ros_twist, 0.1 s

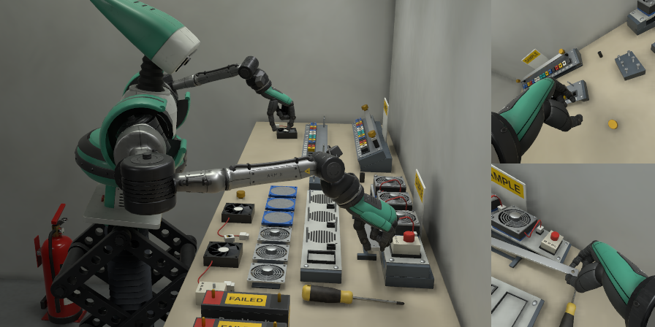R 531 -425 964, 5 22 -98, 98 -18 1, 4, tips 15 33 124, 16 60 125, 7 45 63, -10 42 57, -22 42 51. L 437 369 1011, 1 0 -100, -100 -8 -1, 18, tips 15 -24 125, 16 -70 125, 6 -44 74, -10 -40 66, -22 -40 59. Base. Camera 194 -1532 1509, 6 95 -31, 100 -7 -1

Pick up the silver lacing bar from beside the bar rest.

right_twist: {linear: {x: 0.009, y: 0.061, z: 0.199}, angular: {x: 0.22, y: -0.02, z: 0.04}}
right_gripper: {position: 0.000}
right_thumb: {thumb_x: 0.000, thumb_y: 0.000, thumb_z: 0.000}
right_index: {index_x: 0.000, index_y: 0.000, index_z: 0.000}
right_middle: {middle_x: 0.000, middle_y: 0.000, middle_z: 0.000}
right_ring: {ring_x: 0.000, ring_y: 0.000, ring_z: 0.000}
right_little: {little_x: 0.000, little_y: 0.000, little_z: 0.000}
left_twist: {linear: {x: 0.000, y: 0.000, z: 0.000}, angular: {x: 0.00, y: 0.00, z: 0.00}}
left_gripper: {position: 0.017}
left_thumb: {thumb_x: 0.000, thumb_y: 0.000, thumb_z: 0.000}
left_index: {index_x: 0.000, index_y: 0.000, index_z: 0.000}
left_middle: {middle_x: 0.000, middle_y: 0.000, middle_z: 0.000}
left_ring: {ring_x: 0.000, ring_y: 0.000, ring_z: 0.000}
left_little: {little_x: 0.000, little_y: 0.000, little_z: 0.000}
cmd_vel: {linear: {x: 0.000, y: 0.000}, angular: {z: 0.00}}
